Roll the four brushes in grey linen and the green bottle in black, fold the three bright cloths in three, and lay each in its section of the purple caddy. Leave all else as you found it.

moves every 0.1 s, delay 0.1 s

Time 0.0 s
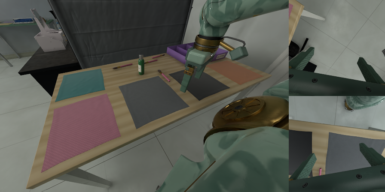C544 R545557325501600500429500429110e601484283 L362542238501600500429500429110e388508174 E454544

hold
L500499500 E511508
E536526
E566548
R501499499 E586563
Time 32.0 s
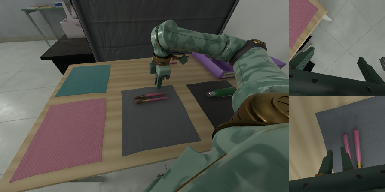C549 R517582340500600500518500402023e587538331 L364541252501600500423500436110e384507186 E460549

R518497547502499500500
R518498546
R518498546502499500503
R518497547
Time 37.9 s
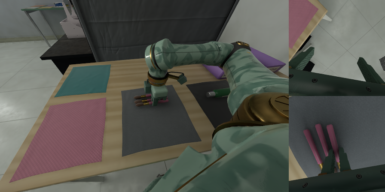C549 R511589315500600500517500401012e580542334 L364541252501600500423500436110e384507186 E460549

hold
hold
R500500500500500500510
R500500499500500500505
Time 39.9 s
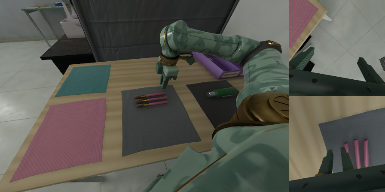C549 R526582342499600505519505402020e596537325 L364541252501600500423500436110e384507186 E460549

R524498545504499501503
R524498545504499500500
R523498545503499500500
R523498544503499501500
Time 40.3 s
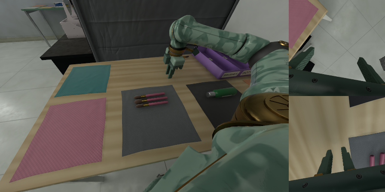C549 R535581359498600508520509402023e599537323 L364541252501600500423500436110e384507186 E460549

R523498545504499501500
R523498545504499501500
R523498545504499501503
R523498545504499500500
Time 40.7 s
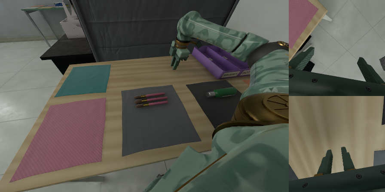C549 R546581381496599513522513403026e598537323 L364541252500600500423500436110e384507186 E460549

R523499544504499500500
R523499545504499501500e487500509
R523498545504499501500
R522497545504499501500
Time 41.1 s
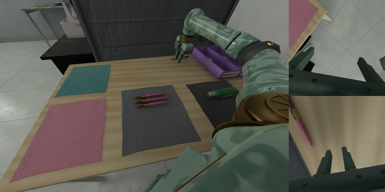C549 R555581398495599516523517404026e594538326 L364541252500600500423500436110e384507186 E460549

R521499544504499500504
R518500538504499500500
R515500532
R514499528503500500500
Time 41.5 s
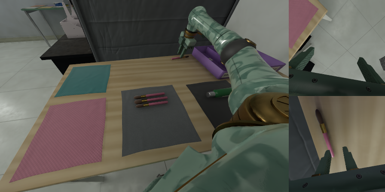C549 R564580415494598520525521405030e581538333 L364541252500600500423500436110e384507186 E460549

R508500518
hold
hold
hold
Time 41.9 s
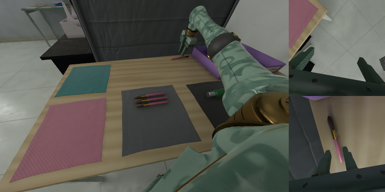C549 R568580422494597522525523406030e569535338 L364541252500600500423500436110e384507186 E460549

R500499500
hold
R500504501501499500493
R498516504503499500500
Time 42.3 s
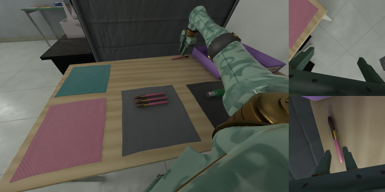C549 R568580422494597522525523406030e569535338 L364541252501600500423500436110e384507186 E460549

R497524505504499501500
R498521504
R500513503
R500505501
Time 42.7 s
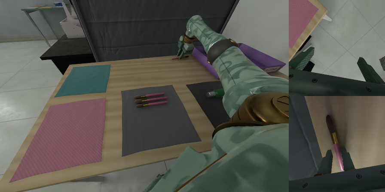C549 R567589424493596526526527407023e570540338 L364541252501600500423500436110e384507186 E460549

hold
hold
hold
R500502500500500500477
hold
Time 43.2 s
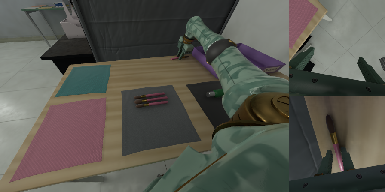C549 R567589424493596526526527407023e570540338 L364541252501600500423500436110e384507186 E460549

hold
hold
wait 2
R501489497
R501478494
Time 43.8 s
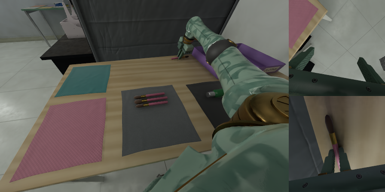C549 R567589424493596526526526407012e570540338 L364541252501600500423500436110e384507186 E460549

R501475491
R500480490
R499488489
R499495487498501500500
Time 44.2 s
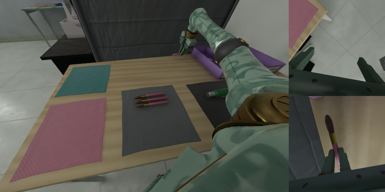C549 R566580419493596526526527407012e579539335 L364541252501600500423500436110e384507186 E460549

R499497485
R497497485498501499500
R496497484497501499500
R495498483497500500500
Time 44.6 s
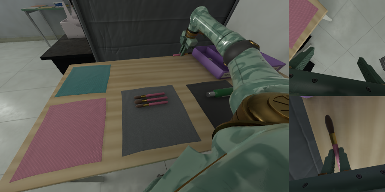C549 R565579414495597523525524406012e584539332 L364541252501600500423500436110e384507186 E460549

R495498481497500500500
R494498480497501500500
R492498479
R491498479498501499500
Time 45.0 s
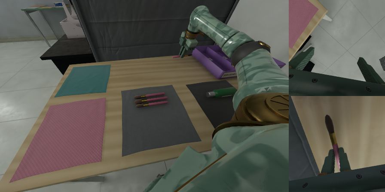C549 R562579406495598520523521405012e590539329 L364541252501600499423500436110e384507186 E460549

R491498477497501499500
R490498476497500500500
R489498475497500500500
R487498474497501500500
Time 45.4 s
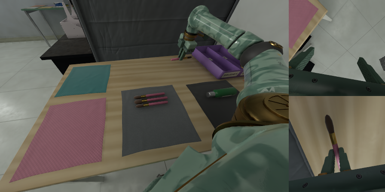C549 R558578396496598517523518404012e595538326 L364541252501600499423500436110e384507186 E460549

R486499473497501500500
R486499471497501499500
R485499470497500499500
R484499469497500500500
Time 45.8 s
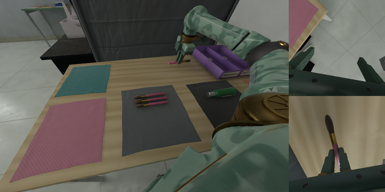C549 R551578382498599513522514403012e599536322 L364541252501600499423500436110e384507186 E460549

R483499468497501500500
R482499467497501500500
R481499466497501500500
R480499464
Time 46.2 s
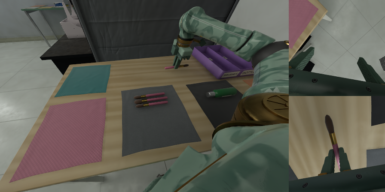C549 R544578370498599510520511403012e601536321 L364541252501600499423500436110e384507186 E460549

R479499463497500499500
R478499462497500499500
R477500462497501500500
R477500460497501500500
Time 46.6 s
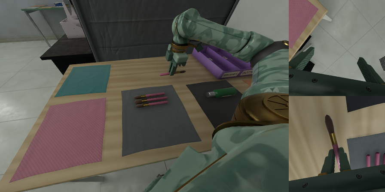C549 R534577354499600508520508402012e600536322 L364541252501600499423500436110e384507186 E460549

R475500458497501500500e487499510
R474499457497501500500
R473499456497500500500
R473500455497500500500
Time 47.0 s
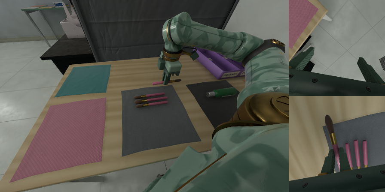C549 R524578336500600504518504402012e595536326 L364541252500600499423500436110e384507186 E460549

R472500454497501500500
R473499456497501500500
R483499471
hold
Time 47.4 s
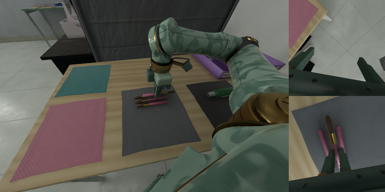C549 R512578317501600501517501401012e580537334 L364541252501600499423500436110e384507186 E460549

hold
R500499500499500500500
hold
hold
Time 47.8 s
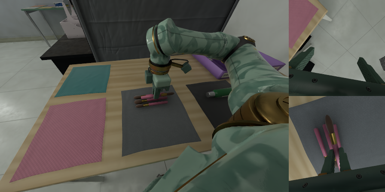C549 R512578317500600500517500401012e580537334 L364541252500600500423500436110e384507186 E460549

R500500500
L501497499
Re501497499 L501493499e503492499
R500500500e502495497 L501489499e504487499
R500500499e502494496 L501486499e505485499
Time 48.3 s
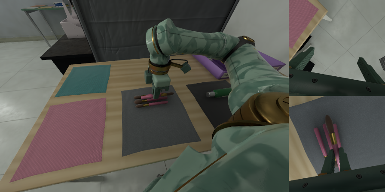C549 R511579318501600500517500401012e580537334 L364540252500600500423500436110e385505186 E460549

Re502493495 L501485499e505483500
R500501500e503492494 L500483499e506481500
Re504490494 L501481499e506479500
Re503490494 L501480499e507479500
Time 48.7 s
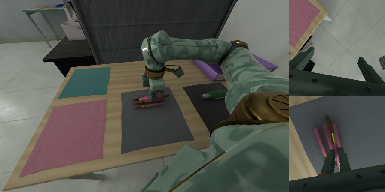C549 R508587321501600500517500402012e578541335 L361541255501600500423500436110e384504190 E460549

Re503490494 L500479500e507479501
R500499499e503489493 L500479500e506480501
R500499499e503489493 L500481500e506480501
Re502490494 L501483500e506482501
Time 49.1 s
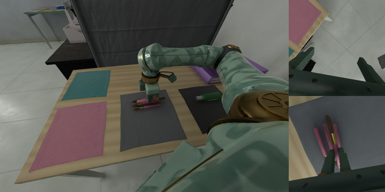C549 R505596325501600500517500402012e576545336 L358541259501600500423500436110e384504195 E460549

R500499500e502491495 L500485500e505485501
Re502493496 L499487500e504488501
R500498500e502494496 L500489500e503490501
Re501496498 L501493500e502494501
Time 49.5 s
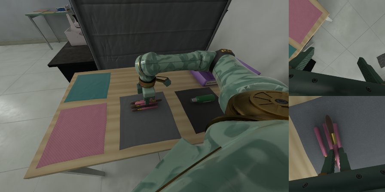C549 R503602327501600500518500402012e574549337 L355542262501600500423500436110e383505198 E460549

L500497500
hold
hold
hold
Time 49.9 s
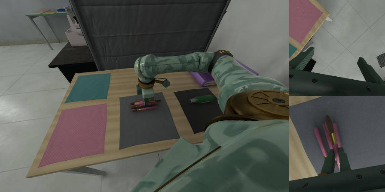C549 R503604328501600500518500402012e574550337 L355542263501600499423500436110e383506199 E460549

hold
hold
R500499499
R498499499 B500500499
R496499499 B500500496
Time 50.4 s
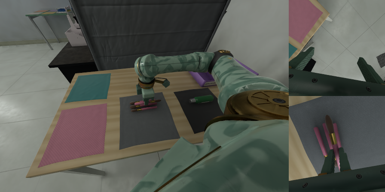C549 R502604328500600500518500402012e573549337 L355542263500600500423500436110e383506199 E460549

R495499499500499500500 B500499494
R494499499 B499499493
R493499499500498501500 B499500492
R491499498500498501500 B499500490
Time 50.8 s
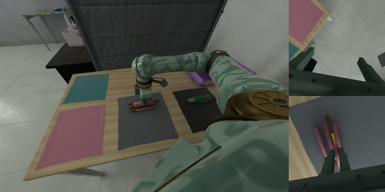C549 R500604327501600500519500402012e570550338 L355542262500600499423500436110e383506198 E460549

R489500499500498500500 B499500488
R488500499500497500500 B499500487
R486499498500497500500 B499500485
R485499497500497500500 B498500484
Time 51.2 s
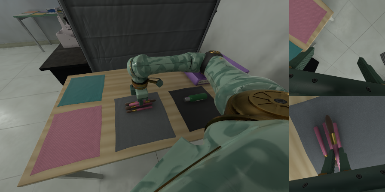C549 R495604327500600500523500403012e565551339 L355542262500600500423500436110e383506198 E460549

R485499497500496500500 B498499483
R484499496500496501500 B499499482
R482499496500496501500 B499500480
R481500496500496500500 B498500479
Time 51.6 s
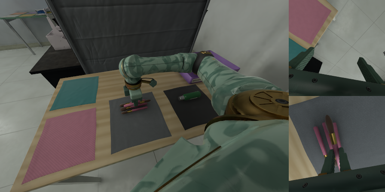C549 R488604326500600500528500404012e558552341 L355542262500600500423500436110e383506198 E460549

R481499495500496500500 B498499479
R481499495500495501500 B498499478
R480499495500495501500 B498500477
R479499493501495500500 B498500476
